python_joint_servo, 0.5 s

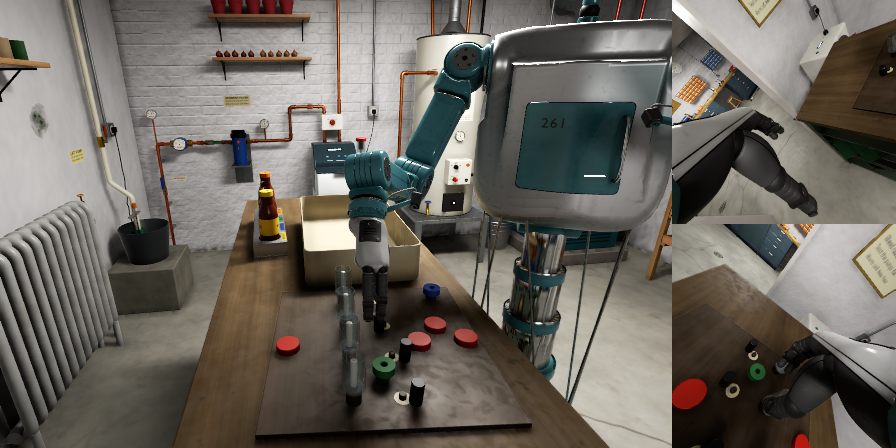R joints 27 17 1 85 28 -76 -18, 546 -311 122, -1 0 -100, 96 27 -1, 49, tips 15 15 124, 24 78 125, 6 79 125. L joints 65 38 -67 125 38 -97 73, 436 129 260, 0 0 -100, -100 0 0, 96, tips 15 12 123, 21 -106 124, 4 -106 125. Torso joints 472. Base. Camera 1066 -166 453, -87 -35 -34, -37 93 -1
right.servo_j([0.478, 0.304, 0.022, 1.475, 0.481, -1.323, -0.313])
right.gripper.move(0.049)
right.move_thumb(0.015, 0.015, 0.124)
right.move_index(0.024, 0.078, 0.125)
right.move_middle(0.006, 0.079, 0.125)
left.servo_j([1.127, 0.667, -1.178, 2.190, 0.666, -1.700, 1.279])
left.gripper.move(0.096)
left.move_thumb(0.015, 0.012, 0.123)
left.move_index(0.021, -0.106, 0.124)
left.move_middle(0.004, -0.106, 0.125)
torso.move(0.472)
base.move(0.000, 0.000, 0.000)

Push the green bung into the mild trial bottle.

right.servo_j([0.585, 0.244, -0.050, 1.150, 0.513, -1.115, -0.468])
right.move_index(0.023, 0.079, 0.125)
right.move_middle(0.006, 0.080, 0.125)
left.servo_j([1.126, 0.667, -1.177, 2.189, 0.667, -1.698, 1.278])
